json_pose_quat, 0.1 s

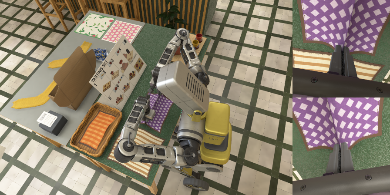R 277 -186 63, 0 0 -100, 98 -18 0, 3. L 314 16 63, 0 0 -100, -98 19 0, 3. Base. Camera 75 499 1186, 21 -48 -85, -96 -26 -10
{"right": {"position": [0.277, -0.186, 0.063], "rotation": [0.000, -0.768, -0.640, -0.003], "gripper": 0.003}, "left": {"position": [0.314, 0.016, 0.063], "rotation": [0.001, -0.636, 0.772, 0.001], "gripper": 0.003}, "base": [0.000, 0.000, 0.000]}

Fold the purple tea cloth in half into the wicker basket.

{"right": {"position": [0.278, -0.186, 0.082], "rotation": [0.000, -0.768, -0.640, -0.002], "gripper": 0.000}, "left": {"position": [0.315, 0.017, 0.082], "rotation": [0.001, -0.636, 0.772, 0.002], "gripper": 0.002}}
